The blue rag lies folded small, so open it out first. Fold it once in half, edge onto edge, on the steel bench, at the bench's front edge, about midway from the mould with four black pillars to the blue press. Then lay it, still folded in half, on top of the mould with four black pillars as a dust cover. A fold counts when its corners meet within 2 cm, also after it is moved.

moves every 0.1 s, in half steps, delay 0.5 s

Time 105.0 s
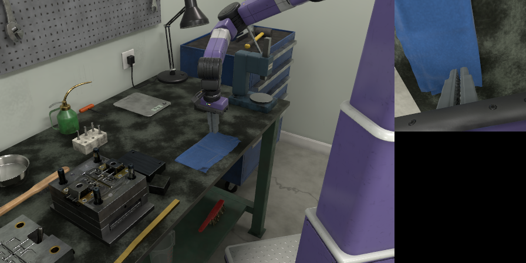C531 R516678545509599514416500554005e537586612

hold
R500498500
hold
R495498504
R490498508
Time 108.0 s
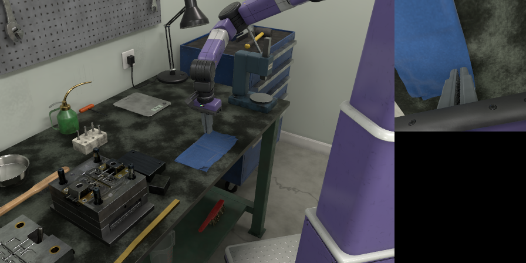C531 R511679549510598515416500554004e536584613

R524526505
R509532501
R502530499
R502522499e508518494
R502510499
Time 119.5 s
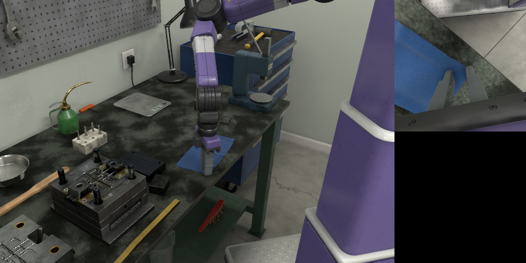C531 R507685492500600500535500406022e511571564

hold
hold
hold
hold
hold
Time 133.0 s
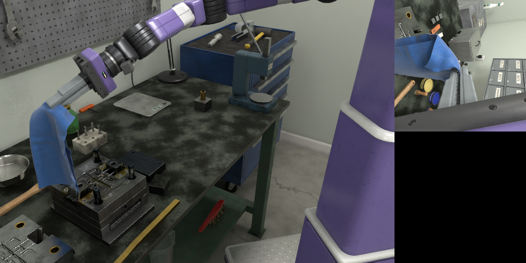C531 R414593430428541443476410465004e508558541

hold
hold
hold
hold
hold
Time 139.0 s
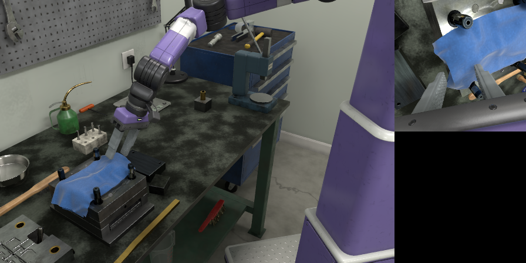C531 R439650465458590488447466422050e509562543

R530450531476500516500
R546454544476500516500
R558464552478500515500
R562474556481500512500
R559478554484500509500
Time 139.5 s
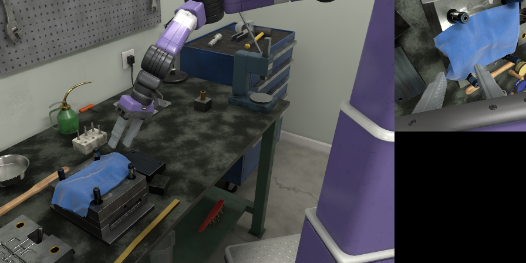C531 R442642468454587481449457426050e507559553

R548484543490500506500
R534488529493500505500
R517494515497500503500
R507498506
hold
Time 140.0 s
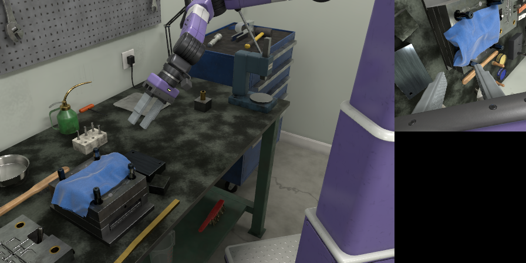C531 R457631483442573464457435438050e513562588

hold
hold
hold
hold
hold
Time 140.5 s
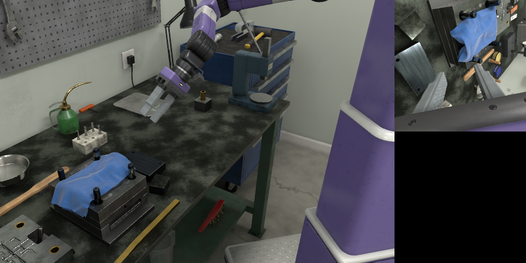C531 R461630487440570462459432440050e517565595

hold
hold
hold
hold
hold
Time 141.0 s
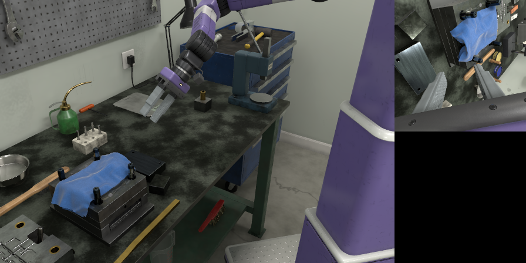C531 R461630487440570462459432440050e517564595

hold
hold
hold
hold
hold
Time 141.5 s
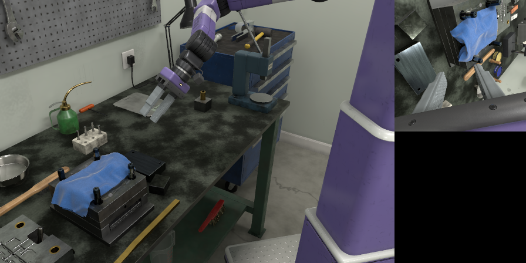C531 R461630487440570462459432440050e517564595

hold
hold
hold
hold
hold
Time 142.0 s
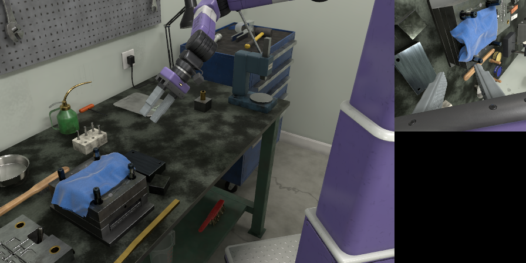C531 R461630487440570462459432440050e517564595

done
